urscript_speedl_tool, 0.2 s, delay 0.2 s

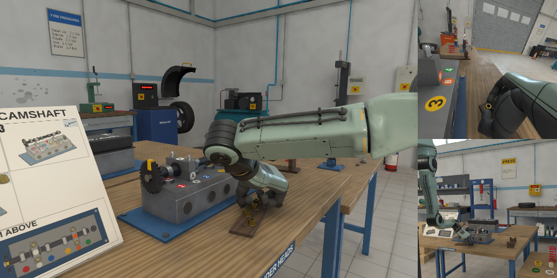R 120 281 639, -8 90 42, 94 -7 33, 8, tips 23 37 128, 24 75 130, 8 52 90, -14 48 80. Camera 1138, 0 17 99, 100 1 0

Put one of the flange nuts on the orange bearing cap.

speedl(in_tool([0.000, 0.000, 0.000, 0.00, 0.00, 0.00]), a=5)
rq_move(253)
set_thumb([-0.003, 0.005, -0.001])
set_index([0.000, -0.015, 0.000])
set_middle([0.000, 0.000, 0.000])
set_ring([0.000, 0.000, 0.000])
